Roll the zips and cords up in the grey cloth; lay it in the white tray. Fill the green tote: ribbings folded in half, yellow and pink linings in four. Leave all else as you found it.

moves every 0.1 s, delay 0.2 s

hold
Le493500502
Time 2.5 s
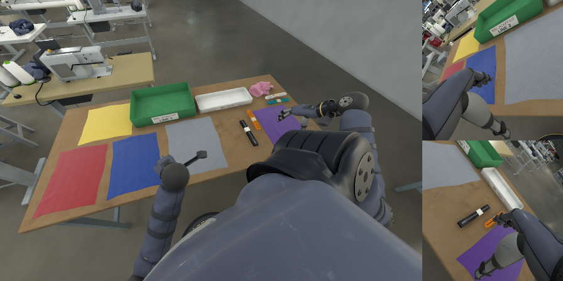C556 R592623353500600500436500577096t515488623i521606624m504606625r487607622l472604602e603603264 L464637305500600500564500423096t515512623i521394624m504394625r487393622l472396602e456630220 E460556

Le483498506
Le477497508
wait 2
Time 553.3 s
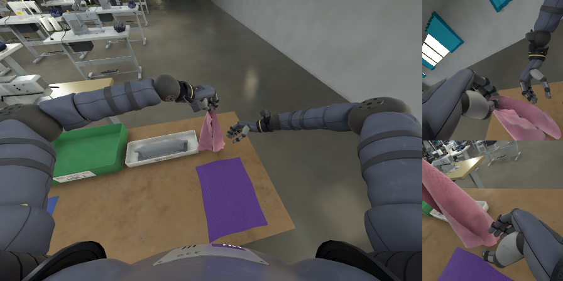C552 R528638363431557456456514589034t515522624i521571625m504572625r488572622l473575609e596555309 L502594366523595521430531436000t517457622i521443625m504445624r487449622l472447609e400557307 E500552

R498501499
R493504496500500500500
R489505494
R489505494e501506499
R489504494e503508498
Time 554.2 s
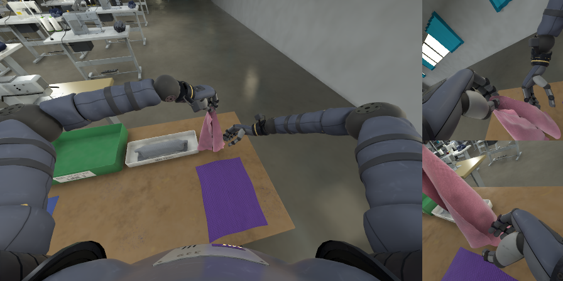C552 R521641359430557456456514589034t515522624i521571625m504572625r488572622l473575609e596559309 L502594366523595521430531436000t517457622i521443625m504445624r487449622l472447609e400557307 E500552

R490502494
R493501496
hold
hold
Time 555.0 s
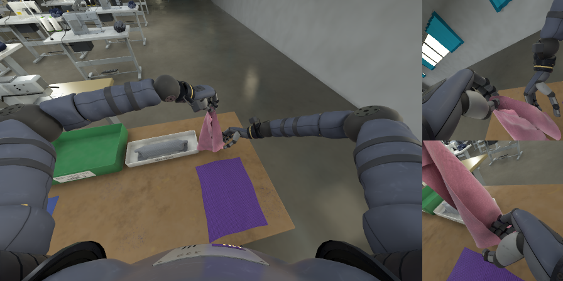C552 R516642357430557456456514589034t515522624i521571625m504572625r488572622l473575609e596560309 L502594366523595521430531436000t517457622i521443625m504445624r487449622l472447609e400557307 E500552

hold
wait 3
R499500500t500502500i500498500m500498500r500497500l499498500
R499500501t500503500m500499500r500494500l499494500
R498500501t501509498i500495499m500498499l500494500
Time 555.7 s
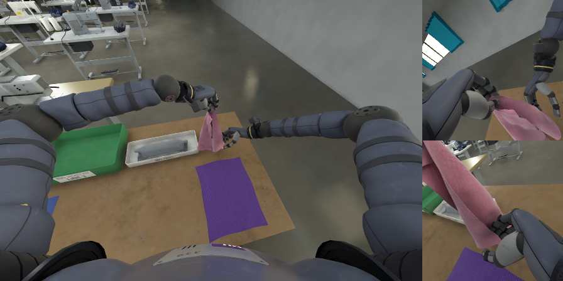C552 R516642357430557456456514589033t515523624i521571625m504571625r488572622l473574609e596560309 L502594366523595521430531436000t517457622i521443625m504445624r487449622l472447609e400557307 E500552

R498501501t500504500i500495500m500495500r500495500l500495500
R498501501t500503500r500496500l500495500
R498500502i500497501m500493501r500495500l500495500
R498500502t499502500i500496500r500496500l500495500
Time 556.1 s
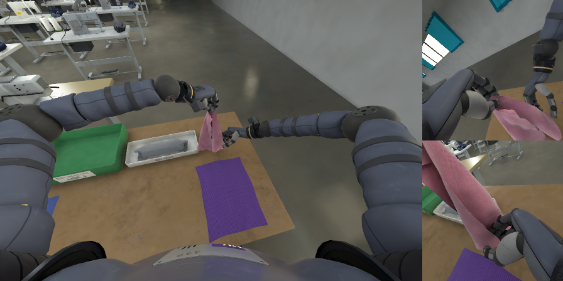C552 R515642357430557456456514589023t516528624i521566625m504567625r488565622l472568609e595561309 L502594366523595521430531436000t517457622i521443625m504445624r487449622l472447609e400557307 E500552

R499500502t500507500i500495500m500495500r500495500l500495500
R499500502t500503501i500494500m500494500r500495500l500495500
R499500502t500503501i500495500m500494500r500495500l500495500
R499500502t500504500i500494500m500495500r500494500l500495500
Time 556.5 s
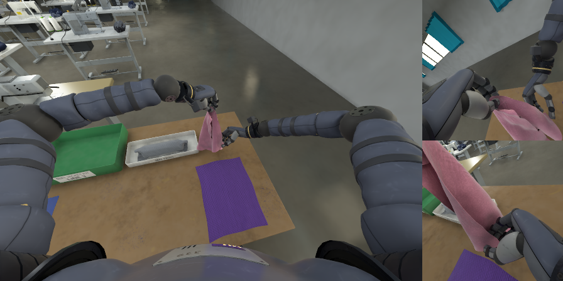C552 R515642358430557456456514589013t515533624i521561626m504561626r488559622l472561609e594561309 L502594366523595521430531436000t517457622i521443625m504445624r487449622l472447609e400557307 E500552

R499500501t500506500i500494500m500494500r500494500l500495500
Rt500506500i500494500m500494500r500494500l500495500
Rt500505500i500494500m500494500r500494500l500495500
R500500500t500506500i500494499m500494500r500495500l500495500
